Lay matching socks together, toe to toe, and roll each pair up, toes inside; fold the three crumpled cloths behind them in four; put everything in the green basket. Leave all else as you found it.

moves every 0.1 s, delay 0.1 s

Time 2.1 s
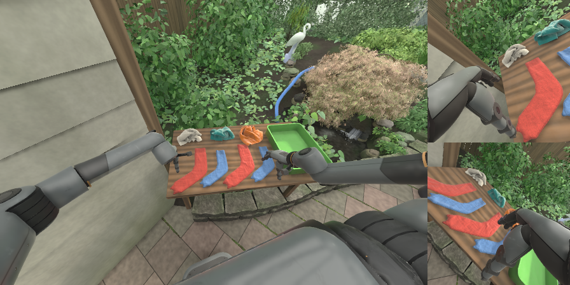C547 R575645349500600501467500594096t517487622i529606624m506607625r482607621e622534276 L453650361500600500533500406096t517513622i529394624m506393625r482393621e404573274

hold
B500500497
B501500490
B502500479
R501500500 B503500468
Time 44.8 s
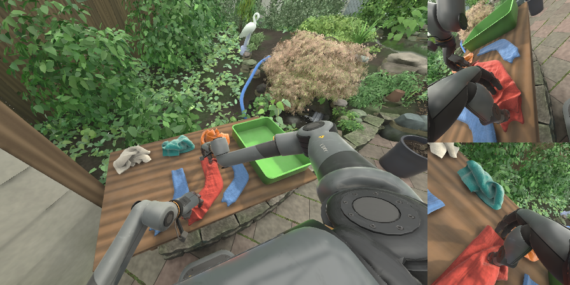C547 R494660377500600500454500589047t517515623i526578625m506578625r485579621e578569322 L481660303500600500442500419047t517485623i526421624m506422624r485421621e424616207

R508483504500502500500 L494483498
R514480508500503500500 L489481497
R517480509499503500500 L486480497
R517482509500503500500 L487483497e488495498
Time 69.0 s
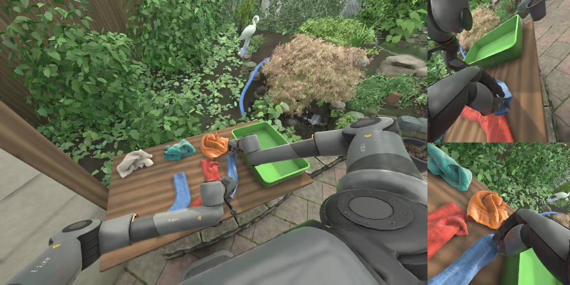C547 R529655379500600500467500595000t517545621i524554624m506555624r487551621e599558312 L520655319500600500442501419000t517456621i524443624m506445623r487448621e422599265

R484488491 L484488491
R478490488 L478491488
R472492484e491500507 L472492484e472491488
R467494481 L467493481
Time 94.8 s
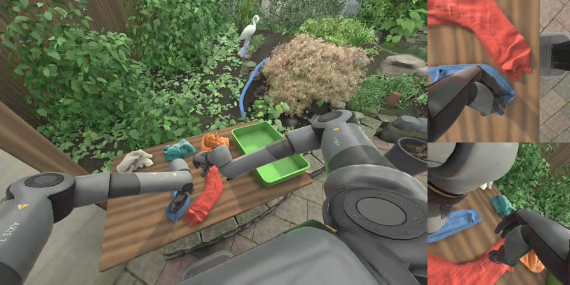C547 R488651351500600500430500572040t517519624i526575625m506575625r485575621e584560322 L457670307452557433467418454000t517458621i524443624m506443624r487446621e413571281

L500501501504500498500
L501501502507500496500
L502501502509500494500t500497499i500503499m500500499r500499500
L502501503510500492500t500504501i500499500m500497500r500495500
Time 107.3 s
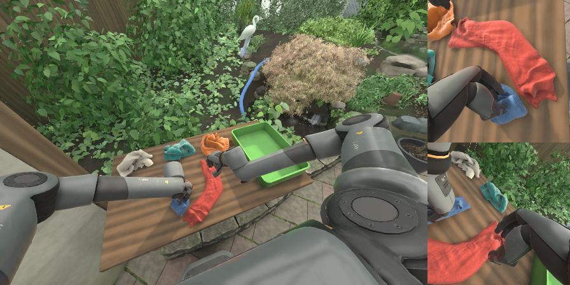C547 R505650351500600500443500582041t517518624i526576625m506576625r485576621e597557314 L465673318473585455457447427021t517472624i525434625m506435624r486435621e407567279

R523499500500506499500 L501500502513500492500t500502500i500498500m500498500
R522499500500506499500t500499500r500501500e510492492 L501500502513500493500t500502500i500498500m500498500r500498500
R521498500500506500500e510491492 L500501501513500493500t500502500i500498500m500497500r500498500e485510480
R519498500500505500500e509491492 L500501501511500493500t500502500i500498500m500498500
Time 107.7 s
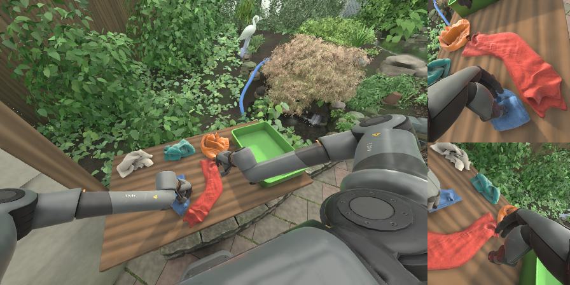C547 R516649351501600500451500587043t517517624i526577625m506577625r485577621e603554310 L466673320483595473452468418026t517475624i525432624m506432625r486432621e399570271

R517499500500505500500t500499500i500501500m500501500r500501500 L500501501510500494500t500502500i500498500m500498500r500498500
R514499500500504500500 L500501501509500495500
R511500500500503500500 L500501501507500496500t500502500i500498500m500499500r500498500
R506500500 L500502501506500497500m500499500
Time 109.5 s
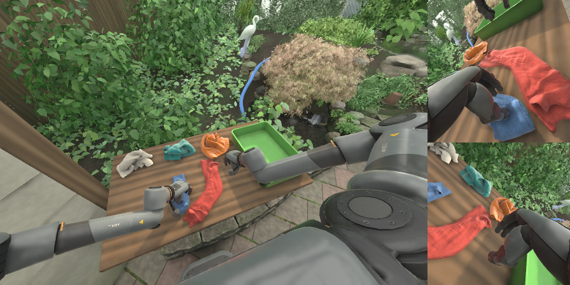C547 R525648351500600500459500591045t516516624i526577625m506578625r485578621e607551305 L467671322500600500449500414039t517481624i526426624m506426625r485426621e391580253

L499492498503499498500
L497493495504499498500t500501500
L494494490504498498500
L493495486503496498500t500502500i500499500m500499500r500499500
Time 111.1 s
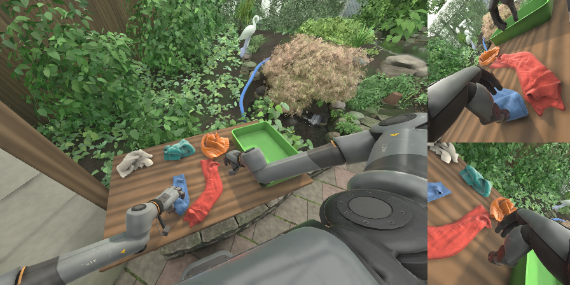C547 R525648351500600500459500591045t516516624i526577625m506578625r485578621e607550306 L461664312506599513458514411044t517484624i526423624m506423625r485423621e385583232

L496505496501506499500t500494500i500503500m500502500
L496506496502507499500t500499500i500501500m500501500
L496506496502507499500t500495500i500503500m500502500
L497507496502506499500t500501500i500501500r500502500
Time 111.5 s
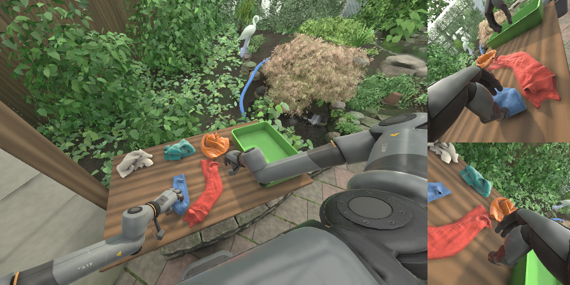C547 R525648351500600500459500591045t516516624i526577625m506578625r485578621e607550305 L460667310508599515450517415039t517480624i526425624m506424625r485424621e385583229

L497507496501504499500
L498507497501502499500
L499508499
L500509500
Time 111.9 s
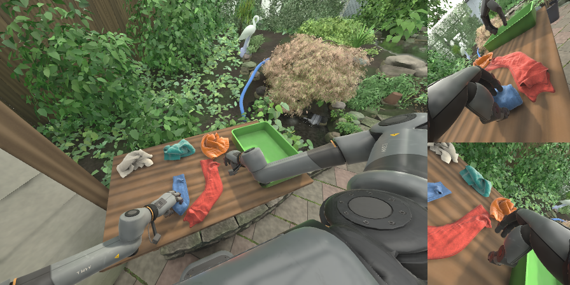C547 R525648351500600500459500591045t516516624i526577625m506578625r485578621e607550305 L459670309510598516446519418038t517481624i526426624m506426625r485426621e385584227

L501509500
L500510500
L500510500
L500509500
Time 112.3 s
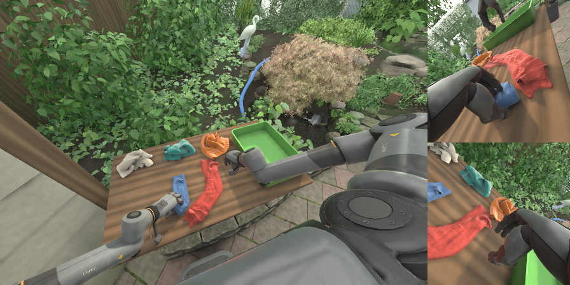C547 R525648351500600500459500591045t516516624i526577625m506578625r485578621e607550305 L459674309510598516446519418039t517481624i526426624m506426625r485426621e387588225

L500507500
L500505500
Lm500501500
hold
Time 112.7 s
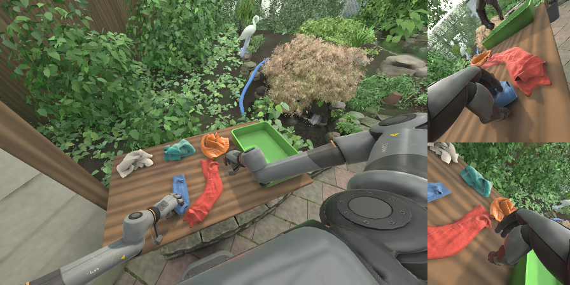C547 R525648351500600500459500591045t516516624i526577625m506578625r485578621e607551306 L459676309511598517446520418039t517481624i526426624m506425625r485426621e389590225

hold
L500502500t500499500r500504500
L500502501500500500500t500495500i500502500m500502500r500505500
L500502501501500499500t500498500i500501500r500503500
L501502501501500499500t500495500i500504500m500505500r500504499
L501502502t500496500i500504500m500505500
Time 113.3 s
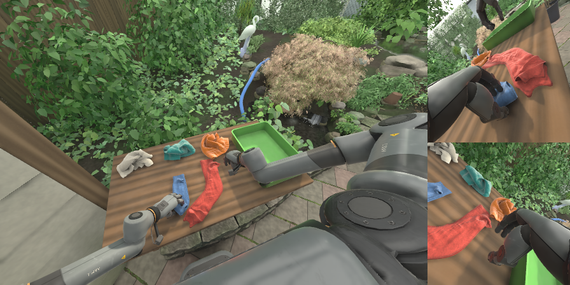C547 R525648351500600500459500591045t516516624i526577625m506578625r485578621e607551306 L459676310511598518446521419034t517478624i526428624m506427624r485430621e390591224

L501501502500500500500t500496500r500504500
L502501503498500501500t500497500i500504500m500504500r500502500
L503500503495500503500t500496499i500501500m500501500r500504500
L503499504491500505500t500491498i500504500m500502500e490474543
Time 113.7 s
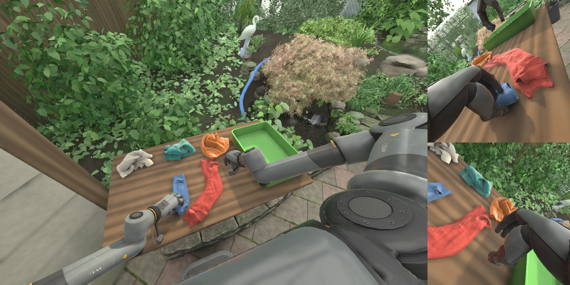C547 R525648351500600500459500591045t516516624i526577625m506578625r485578621e607551306 L460676311512598518446521419026t517474624i525432624m506432624r486433621e390591225

L502499504488500508500t501487497i500505499m500503500r500503500
L502499504486500510500i500505499r500502500
L502499503485500510500t501492498i500505499m500503500r500503500
L501499502486500509500t500495499m500503500r500503500
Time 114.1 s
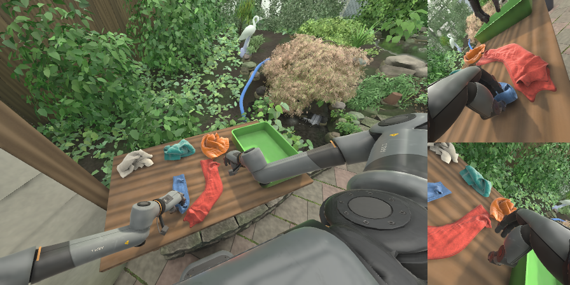C547 R525649351500600500459500591045t516516624i526577625m506578625r485578621e607551306 L461676312501600503445503417011t518464621i525437624m506435624r486436621e387579245

L501499501487500508500i500504499
L501499501489500506500t500496499m500503500r500502500
L501499501492500505500t500495499i500504500r500502500
L501499501493500505500r500502500
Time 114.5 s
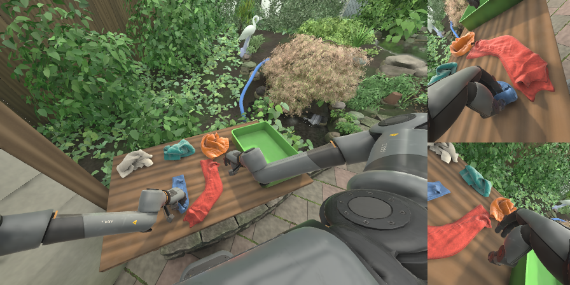C547 R525649351500600500459500591045t516516624i526577625m506578625r485578621e607551306 L461675312489598484445481418007t518462621i525439623m506438624r486439621e391568262

L501499501494500504500i500504499m500502499r500502500e511486520
L501499501495500503500t501494498m500503499r500503500
L501500500497500502500t501493498i500504499
L500500500498500501500m500503500
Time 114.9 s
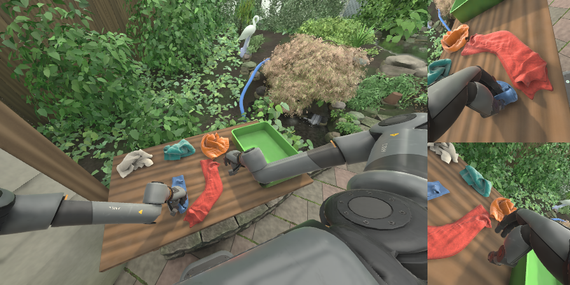C547 R525648351500600500459500591045t516516624i526577625m506578625r485578621e607551305 L461674312484596476447471420005t517462622i525441623m506439623r486441621e395562270

hold
Li500505499r500501500
hold
Lm500503499r500501500
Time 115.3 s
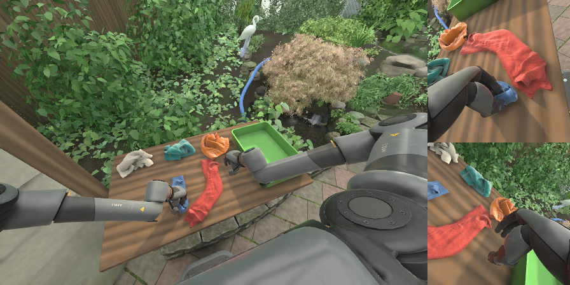C547 R525648351500600500459500591045t516516624i526577625m506578625r485578621e607551305 L461674312483595474447469421004t517461622i525441624m506440624r487443621e396561271

Lt501492497r500501500
Li500505498m500503499
Lr500501500
hold
L501499501498498501500t501492498
L501496503496496503500
L502494507493493505500
L502492509490491506500m500503499r500501500
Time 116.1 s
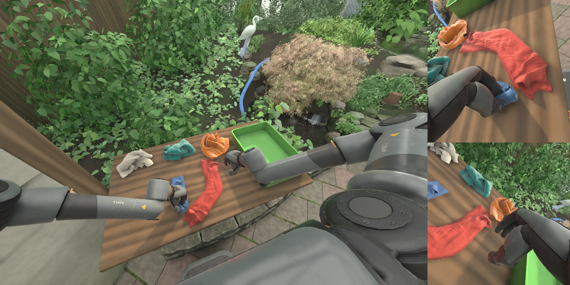C547 R525648351500600500459500591045t516516624i526577625m506578625r485578621e607551306 L461673313482594471450466420004t517461622i525441624m506441624r487444621e398560273

L502491510489490506500
L502491511488489505500
L502492511488489505500t501491497
L502494510488489505500i500505499
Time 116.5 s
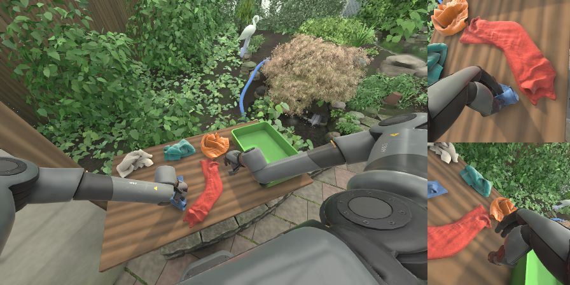C547 R525648351500600500459500591045t516516624i526577625m506578625r485578621e607551305 L461670316480586453466449421004t517461622i525441624m506441624r487445621e406555281

L501498510489488504500m500503499
L500500511490488503500
L500502511490487502500i500506498r500501500
L499503512490487501500m500504499
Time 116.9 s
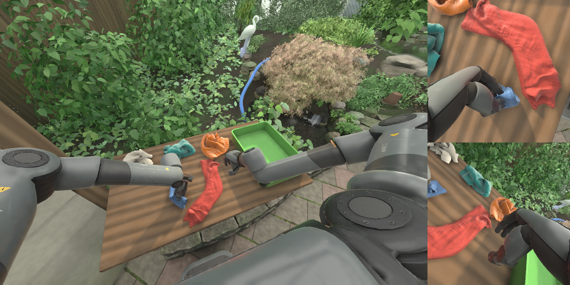C547 R525648351500600500459500591045t516516624i526577625m506578625r485578621e607551305 L462668321485576437483435426003t517461622i525441624m506441624r487445621e413556286

L498504512490486501500
L497504513490486501500e519514505
L498504512491487500500
L498503511492488500500
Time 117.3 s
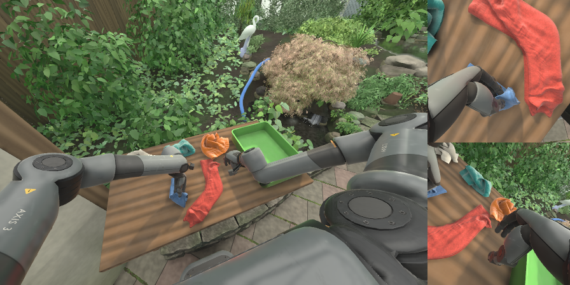C547 R525648351500600500459500591045t516516624i526577625m506578625r485578621e607551306 L462669326498564424499424436003t517461622i525442624m506442624r487446621e421563288

L498503509493489500500
L498503508495491500500
L499502504497495500500
L500500502499498500500
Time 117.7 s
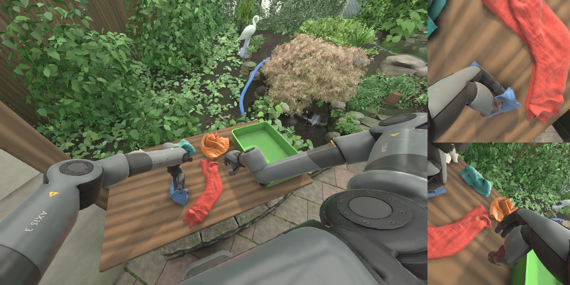C547 R525648351500600500459500591045t516516624i526577625m506578625r485578621e607551305 L461670330512556418508417445003t517461622i525442624m506442624r487446621e427569288

hold
L500500500500500500500
hold
hold
L499500501504500501500
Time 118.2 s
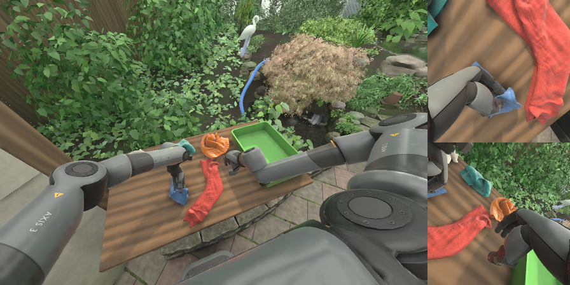C547 R525648351500600500459500591045t516516624i526577625m506578625r485578621e607551305 L461670330513555417509416446003t517461622i525442624m506442624r487446621e429570288

L498500502508500501500
L497500502512499502500t501494498i500504499m500502499r500499500
L497500502514499503500t500502500i500499500m500499500r500495500
L497501502516499503500t500508501i500495500m500495500r499492500e482480499
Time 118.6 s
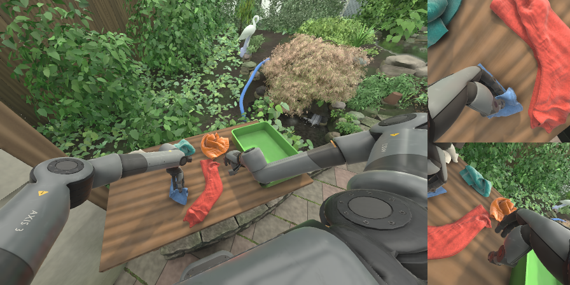C547 R525648351500600500459500591045t516516624i526577625m506578625r485578621e607551305 L461671331512566426512425435003t517461622i525442624m506441624r487445621e423566288

L497501503517499503500i500497500m500497500
L497500503516499502500t500511501i501493501m500493501r499492500
L498500503515500502500t500505501i500497501m500497501r500496500
L498501502514500503500t500505500i500495500m500496500r500495500
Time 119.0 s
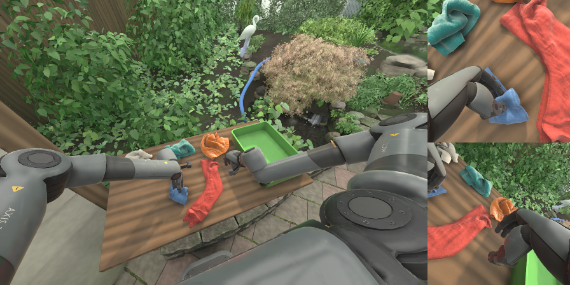C547 R525648351500600500459500591045t516516624i526577625m506578625r485578621e607550305 L459672333510582444515443419018t517471624i525436625m506436625r486436621e416558287

L498500501514500503500t500501500i500498500r500498500
L498500501514499502500t500502500i500497500m500497500r500497500
L499500501514500502500m500498500e489502493
L499501502514500502500t500502500i500498500m500498500r500498500
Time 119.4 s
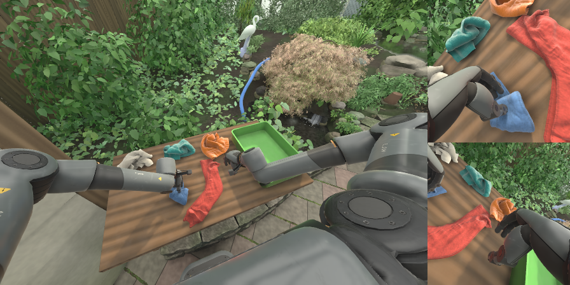C547 R525648351500600500459500591045t516516624i526577625m506578625r485578621e607550305 L459672334507592462517462409024t516474624i525433625m506433625r486433621e411556285

L499500502513500502500t500502500i500498500m500498500r500498500
L499500502512500502500t500502500i500498500m500498500r500498500
L499500502512500502500t500502500i500498500m500498500r500498500
L499501501510500502500i500498500m500498500r500498500
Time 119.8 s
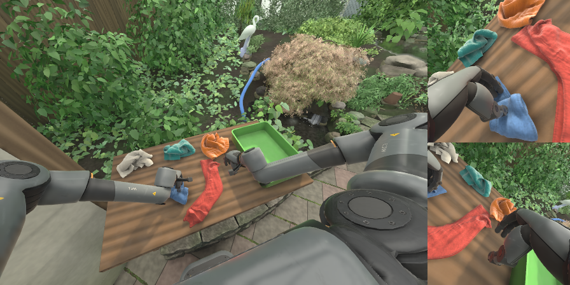C547 R525648351500600500459500591045t516516624i526577625m506578625r485578621e607550305 L458672336503598481517480404029t516476624i526430625m506430625r485430621e407559281

L499502501508500501500t500502500
L499502501506500501500
L499502501504500501500i500499500m500499500r500499500
L500502500503500501500
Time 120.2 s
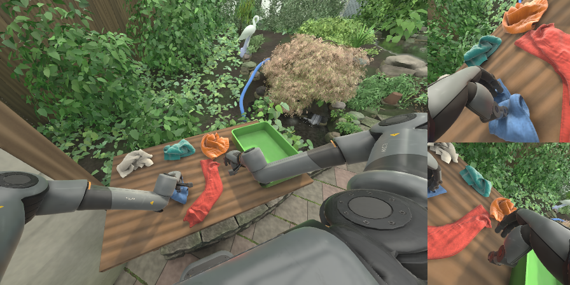C547 R525648351500600500459500591045t516516624i526577625m506578625r485578621e607550305 L458673337501600492518491402032t516478624i526429625m506429625r485429621e404564278

L500502500503500501500t500502500i500498500m500498500r500498500e501502500
L500499501504500500500
L500494502504500500500t501503500m500498500
L499491501504500501500t501503500i500498500m500498500r500498500
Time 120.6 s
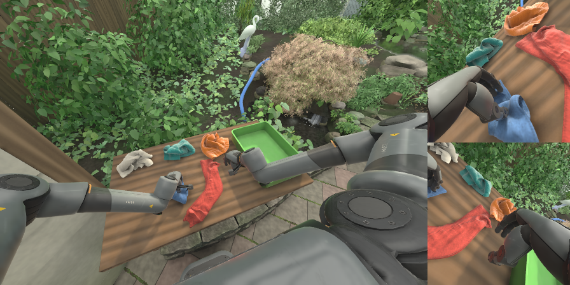C547 R525648351500600500459500591045t516516624i526577625m506578625r485578621e607550305 L458673337501600497518497402036t516479624i526427625m506427625r485427621e404565277

L500488501504500501500
L500487500503500501500t500502500i500497500m500498500r500497500
L500488500503500501500m500498500
L500491496504501500500t500502500i500498500m500498500r500498500
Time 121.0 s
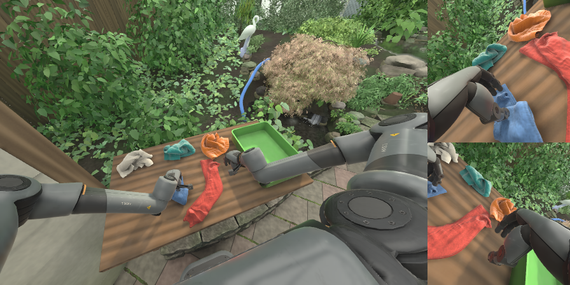C547 R525648351500600500459500591045t516516624i526577625m506578625r485578621e607551305 L458668338499600502518502402041t517482624i526425625m506425625r485424621e402564276

L500492492504503500500m500498500r500498500
L499493487504506501500t500502500i500498500m500498500e492495494
L499493483504507501500t500502500m500498500r500498500e490494492
L499493481504508500500t500502500i500498500m500498500e488495489
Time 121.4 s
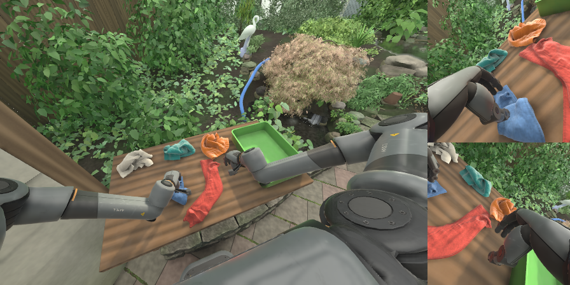C547 R525648351500600500459500591045t516516624i526577625m506578625r485578621e607551305 L458664334499600508512509401045t517484624i526423625m506422625r485422621e399562274

L499495481503508500500t500502500i500498500r500498500
L499496484503507500500t500502500m500498500
L500497487502506500500m500499500
L500498492
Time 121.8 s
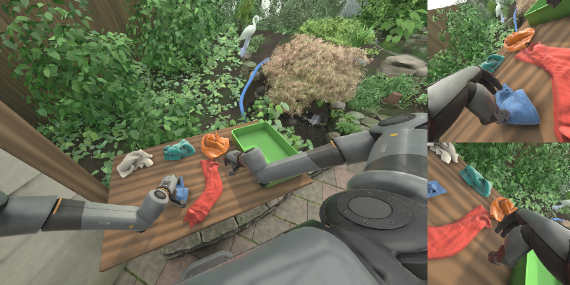C547 R525649351500600500459500591045t516516624i526577625m506578625r485578621e607551306 L457662327500599514501514401049t517486624i526421625m506420625r485421621e394561269

hold
L500500500500500500500
hold
hold
hold
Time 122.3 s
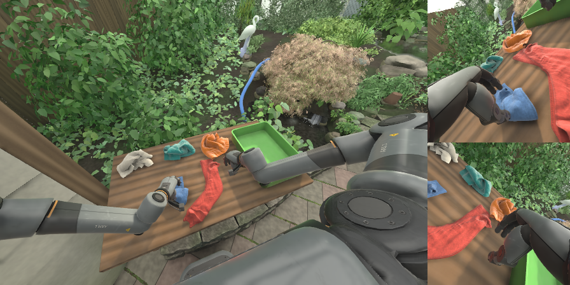C547 R525649351500600500459500591045t516516624i526577625m506578625r485578621e607551305 L457662325500599514499514401050t517486624i527421625m506420625r485420621e393560267

L500502498501503500500t500499500i500501500m500501500
L502505497501506500500r500502500
L503507495502508500500t500495500i500503500m500502500
L504507494502510500500t500498500m500502500r500503500
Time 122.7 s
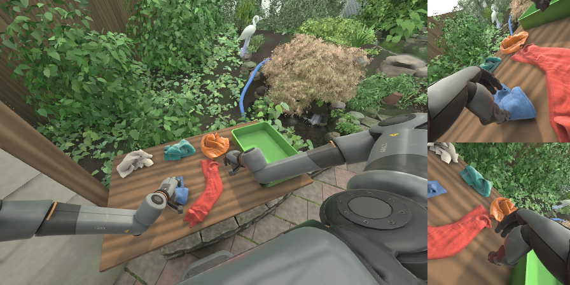C547 R525649351500600500459500591045t516516624i526577625m506578625r485578621e607551306 L458663324501599515493515401048t517486624i526421625m506421625r485421621e392561267

L503508494502511500500t500497500e498502497
L503509494502510499500t500493499i500504499m500503499r500502500e499504497
L503509496502508499500t500499500i500501500m500501500
L502509497501505500500t500494499i500504499m500502499
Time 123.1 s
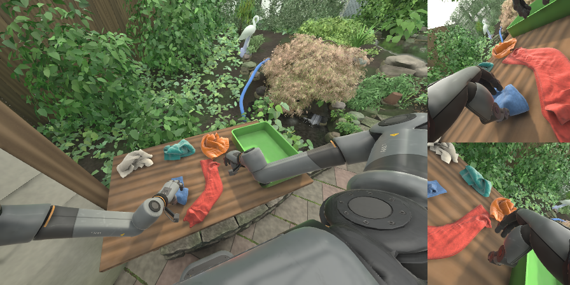C547 R525648351500600500459500591045t516516624i526577625m506578625r485578621e607551306 L459667322504598518479519404040t517480623i526425624m506423624r485424621e392563265

L501509498t500502500i500499500m500501500
L500510499500501500500t500502500
L500510500
L500511500
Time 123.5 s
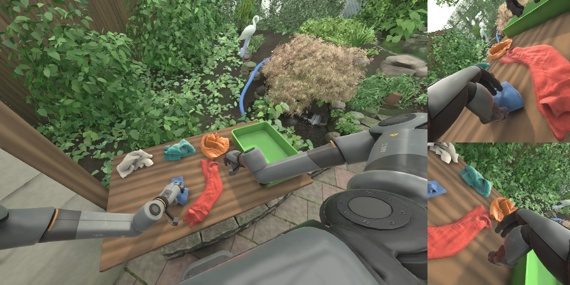C547 R525649351500600500459500591045t516516624i526577625m506578625r485578621e607551306 L460671321504598519475519405040t517481623i526425624m506425624r485424621e392566264

L500510501
L500510500
L500509499e503505501
L500506500e503503502
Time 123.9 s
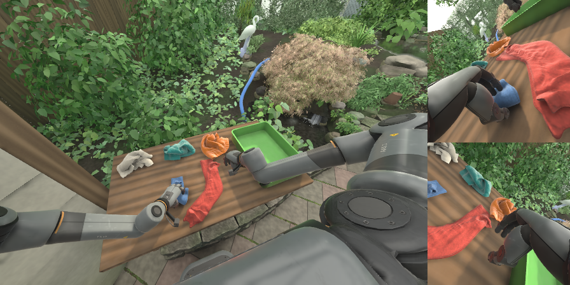C547 R525649351500600500459500591045t516516624i526577625m506578625r485578621e607551306 L460676321504598519475519405041t517482623i526425624m506425624r485424621e393570264

L500503500e501502501
Le500501500
Lm500499501
L500501500i500500501
Lt500498500i500501500m500501500r500503500
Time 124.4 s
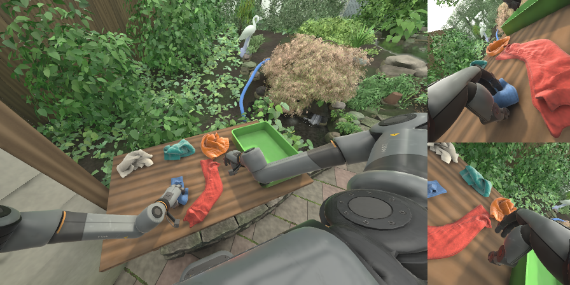C547 R525648351500600500459500591045t516516624i526577625m506578625r485578621e607551306 L460676321504598519475519405041t517482623i526424624m506425624r485424621e394570264

L500501501500500499500t500497500i500501500r500506500
L500501502501500499500t500493499i500503499m500502499
L500501502t500497500i500504500m500504500r500502500
L501501502501500500500t500497500i500502500m500500501r500502500
L501501502501500500500t500494499i500504500m500501501r500503500
